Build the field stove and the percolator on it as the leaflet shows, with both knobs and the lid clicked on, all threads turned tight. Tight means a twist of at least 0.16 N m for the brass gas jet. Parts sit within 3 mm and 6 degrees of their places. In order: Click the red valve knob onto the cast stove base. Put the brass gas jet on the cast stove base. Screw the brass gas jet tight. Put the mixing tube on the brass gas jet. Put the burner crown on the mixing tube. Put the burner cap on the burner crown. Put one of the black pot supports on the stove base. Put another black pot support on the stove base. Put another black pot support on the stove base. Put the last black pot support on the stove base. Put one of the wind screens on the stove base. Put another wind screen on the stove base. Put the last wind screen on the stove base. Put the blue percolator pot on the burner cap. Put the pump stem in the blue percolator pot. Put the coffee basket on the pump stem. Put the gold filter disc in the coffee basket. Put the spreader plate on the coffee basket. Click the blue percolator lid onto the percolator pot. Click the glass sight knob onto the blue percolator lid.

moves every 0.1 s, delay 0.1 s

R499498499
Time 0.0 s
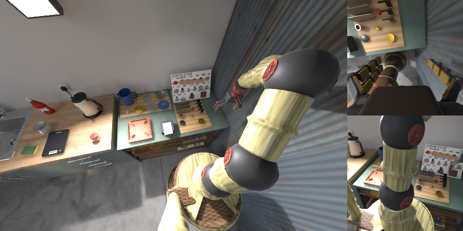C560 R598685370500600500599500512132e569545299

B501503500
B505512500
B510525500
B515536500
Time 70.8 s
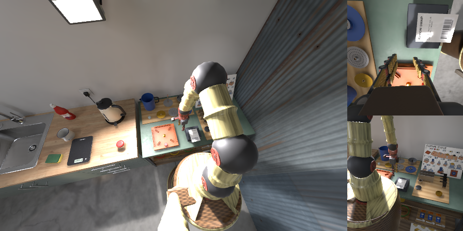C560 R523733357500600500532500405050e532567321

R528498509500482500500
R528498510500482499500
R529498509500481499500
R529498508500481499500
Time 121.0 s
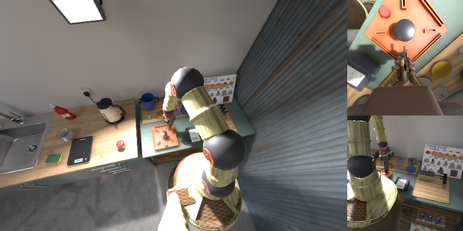C560 R495736360501600500416501554003e516572320

R500503499
R501504499
R502504499
hold
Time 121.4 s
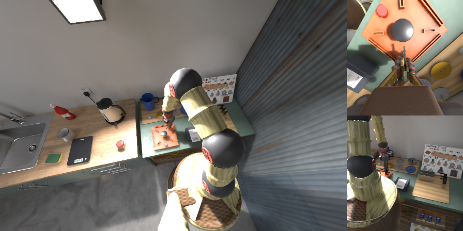C560 R494737360501600500416501554003e515574322

hold
hold
R501498500
hold
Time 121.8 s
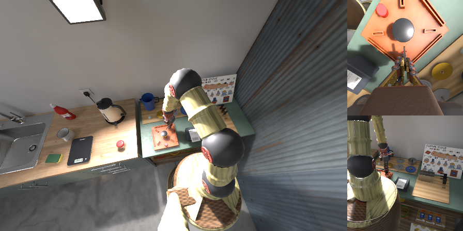C560 R494738360500600499416501554003e515574322

R501501500
R501505499
R501506499
R501504499500500500510
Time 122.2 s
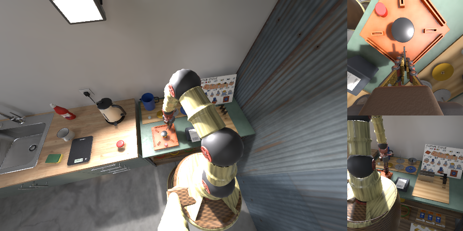C560 R494740360501600500416501554003e514575323

R501501499500500500508
hold
hold
hold
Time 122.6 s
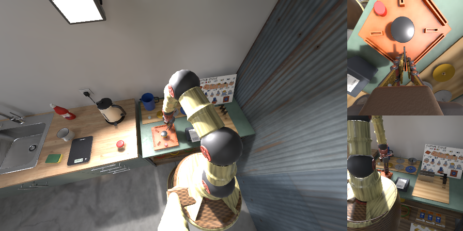C560 R494741360501600500416501554013e514577323

hold
R501497499
R501489499
R501480500
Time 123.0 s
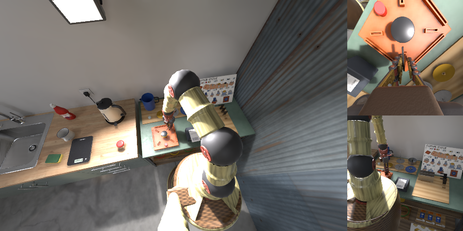C560 R494741360501600500416501554014e514577323

R502470500
R505464500500500500506
R513465502500502500500
R523472505500503500500
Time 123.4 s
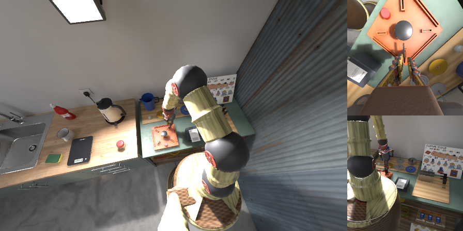C560 R496728361500600500416500554014e517568318

R535481510499505500500
R545488513499507499500
R551495515500508499500
R552500515500508500500
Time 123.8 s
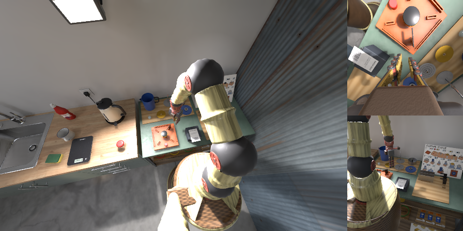C560 R511721366500600500421501561020e527562316

R552503513500509500500
R552503513501509499500
R553503514501508499500
R553503514500508499500
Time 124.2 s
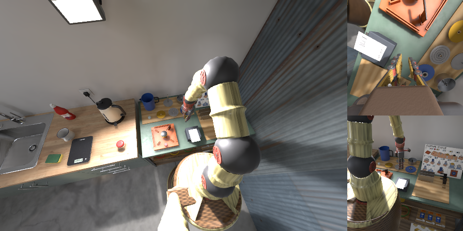C560 R532723372500600500429500571020e539563320

R553504514500508499500
R552504515501508499500
R552503515501508499500
R552503514500508499500
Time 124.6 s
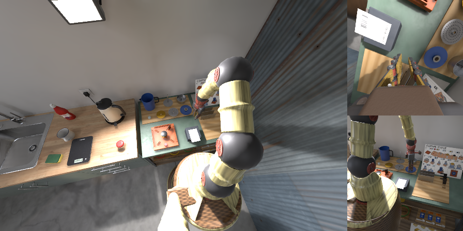C560 R554725379499600500438500579020e551566325

R553504514500508499500
R552504514500508499500
R552504514501508499500
R552503514501509498500
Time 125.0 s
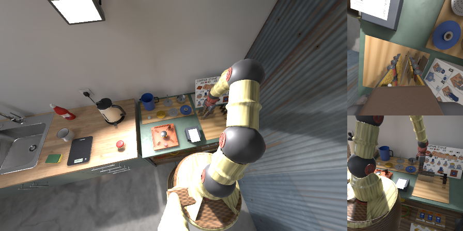C560 R579727386499600500450500586020e567571329

R551504513500509498500
R551504514500508499500
R551503514501508499500
R550503514501508499500
